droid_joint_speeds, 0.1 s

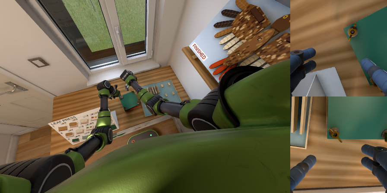R joints -20 25 63 -30 -85 -83, 618 -60 924, 5 21 -98, -29 94 18, 74, tips 0 -46 146, 12 45 146, -12 45 147. L joints -10 13 81 29 -99 77, 543 109 929, 13 15 -98, -42 -89 -19, 74, tips 0 46 146, 12 -45 146, -12 -45 147. Torso joints 787. Base. Head -20 64. Camera 93 -20 1770, 40 -14 -90, -34 -94 0

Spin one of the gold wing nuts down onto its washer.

[0.07, 0.14, -0.18, 0.28, -0.35, 1.04, 0.41, 0.000, 0.000, 0.000, 0.000, 0.000, 0.000, 0.000, 0.000, 0.000, 0.08, 0.09, -0.20, 0.11, 0.03, -0.06, 0.41, 0.000, 0.000, 0.000, 0.000, 0.000, 0.000, 0.000, 0.000, 0.000, 0.000, 0.000, 0.000, 0.00, 0.00, 0.00]
